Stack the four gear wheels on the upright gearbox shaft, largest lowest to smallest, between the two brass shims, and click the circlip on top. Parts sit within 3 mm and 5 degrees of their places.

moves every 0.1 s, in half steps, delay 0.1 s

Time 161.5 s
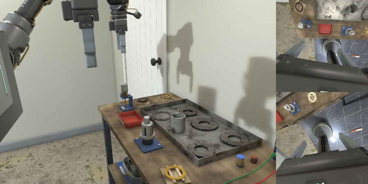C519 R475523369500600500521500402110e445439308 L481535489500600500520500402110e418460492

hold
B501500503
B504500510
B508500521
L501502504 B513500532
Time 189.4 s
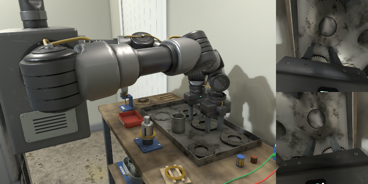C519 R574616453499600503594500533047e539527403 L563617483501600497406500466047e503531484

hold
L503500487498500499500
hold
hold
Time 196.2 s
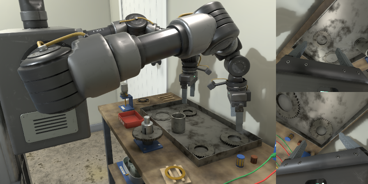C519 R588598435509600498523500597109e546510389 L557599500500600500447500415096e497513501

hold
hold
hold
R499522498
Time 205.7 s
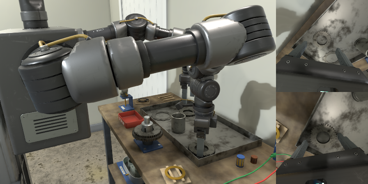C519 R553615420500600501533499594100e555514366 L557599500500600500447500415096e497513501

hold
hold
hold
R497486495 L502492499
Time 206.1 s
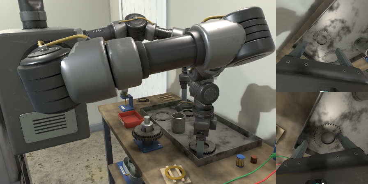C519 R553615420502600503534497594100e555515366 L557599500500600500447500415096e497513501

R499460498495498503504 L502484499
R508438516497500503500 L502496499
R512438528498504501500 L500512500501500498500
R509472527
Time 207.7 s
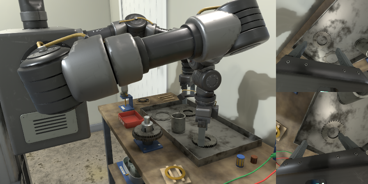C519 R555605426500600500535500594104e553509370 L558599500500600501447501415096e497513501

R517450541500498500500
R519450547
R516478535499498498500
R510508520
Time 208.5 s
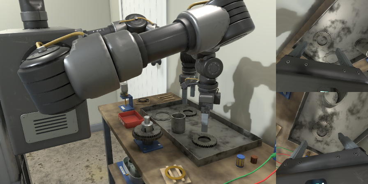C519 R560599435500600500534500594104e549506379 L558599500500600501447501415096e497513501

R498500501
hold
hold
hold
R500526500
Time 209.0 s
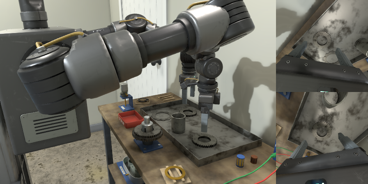C519 R560599435501600500534500594104e549506379 L558599500500600500447501415096e497513501

R498554501501498502500
R498570501e504542514
R500566500 L502500499
R500552500
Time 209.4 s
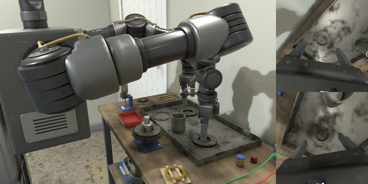C519 R560611435499600500533500594104e550514381 L558599500500600500447501415096e497513501

R498536499
R499518498
hold
hold
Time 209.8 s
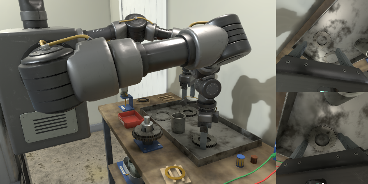C519 R559617435500600500533500594104e551517381 L558599500500600500447501415096e497513501

hold
R500498500500500500476
hold
hold
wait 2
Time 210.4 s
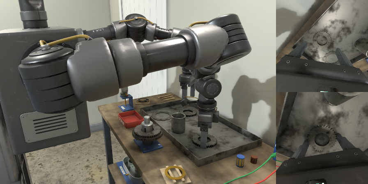C519 R559616435500600500533500594092e551517381 L558599500500600500447501415096e497513501

hold
R498486501
R498460501
R496434501
R490414501
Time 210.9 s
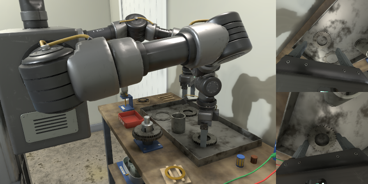C519 R559611435500600500533500594092e550512380 L558599500500600500447501415096e497513501

R465412499
R432420500
R402438497e487450497
R385452497e485458506
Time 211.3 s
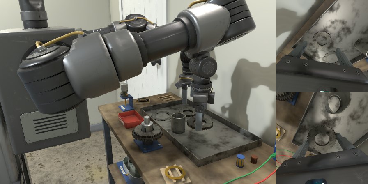C519 R549595435500600501533499594092e549501378 L558599500500600500447501415096e497513501

R379464497e484472517
R375466496e480476526
R377468497e476474533
R381470496e470474541
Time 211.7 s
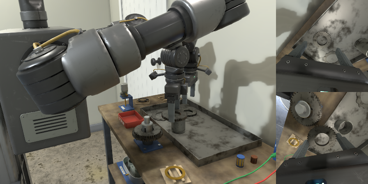C519 R524587435500600501533499594092e545495382 L558599500500600500447501415096e497513501

R400480498e473482538
R431498498e482498532
R463510500e491506521
R487508499
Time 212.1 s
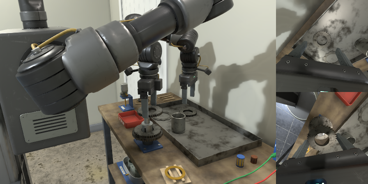C519 R506584434500600500533500594092e541493389 L557599500501600500447501415096e497513501

hold
hold
hold
hold
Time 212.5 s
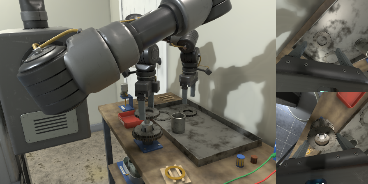C519 R506585434500600500533500594092e541493389 L558599500500600500447501415096e497513501

hold
hold
R498518501 L498526501
R498538501499500498500 L494552502499498502500
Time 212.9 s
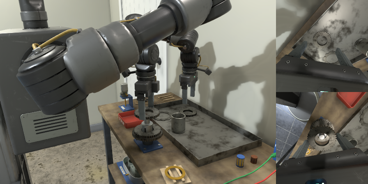C519 R505587434500600500533500594092e541495390 L558601500501600501447501415096e497514501

R498542501 L496568501
R500534500 L500566500
R500530500 L499552498
R498530499 L499534498
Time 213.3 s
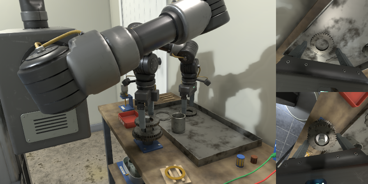C519 R505595434500600500533500594092e542501393 L557614501499600500448499414096e498524500

R498530499 L498516501
R499528498
R500514500
hold
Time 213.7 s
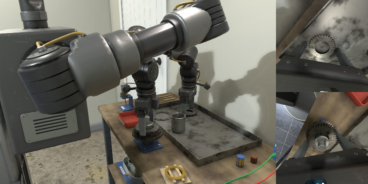C519 R505601434500600500533500594092e542506394 L557617501499600500448499414096e499526500

L499498498
hold
R498500501500500500510 L500500500500500500476
L500500500
hold
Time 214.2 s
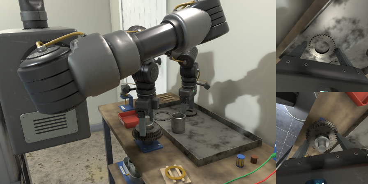C519 R505601434500600500533500594092e542506394 L557616501499600500448500414096e499526500

hold
hold
hold
R500496500 L500496500
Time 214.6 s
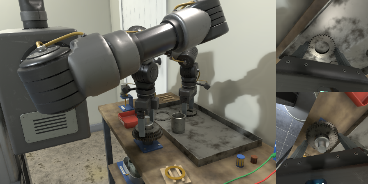C519 R505601434500600500533500594102e542506394 L557616501499600500448499414086e499526500

R500476500 L500474500
R501452498500500500470 L498448499
R502436491500504500500 L487430483499502498500e485436523
R507436480500510500500 L474426464500504500500e481434528
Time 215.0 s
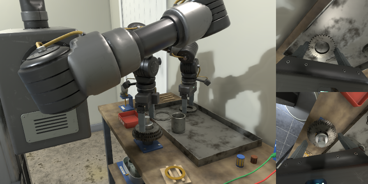C519 R506593434500600500534500594098e542499391 L556608499500600500448500415086e497518502

R518460450500530500500e517464446 L453440438500508500500e474442534
R531488421500550500500e532486425 L436458416500510500500e474454534
R542506402500562500500e539504407 L429468405500510500500e479464524
R546510393500568500500e540508394 L429468403499510502500e487470512
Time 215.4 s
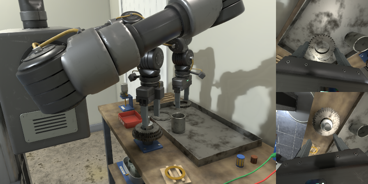C519 R512588419501600500562499578072e547495376 L544598484501600501442501418086e492508509

R545512391498570501500e534510387 L429468403499510502500e493458496
R544514391498570501500e528512381 L426466402498510501500e497454482
R539516399500566500500e514502389 L425468404499510502500e502464475
R536520410500560500500e505496403 L425468404499510502500e504474470
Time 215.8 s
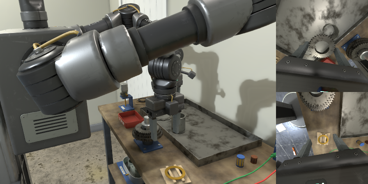C519 R521591396500600500593500538072e553497351 L529591464500600500437500423086e491500507

R524528442498538501500e505510441 L427470404499510502500e511474462
R510534475e507526481 L427470406500510500500e512474453
R504524493 L427470406500512500500e514474444
R502508499499500498500 L433474412499510502500e514478443
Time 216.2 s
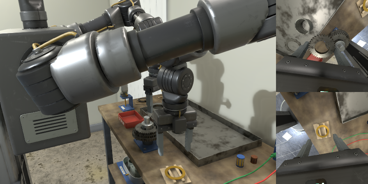C519 R524597388500600500598500522072e554500343 L513585444501600501431501428086e493494497

L451490434499506502500
L468506459499504502500
L487510481
hold
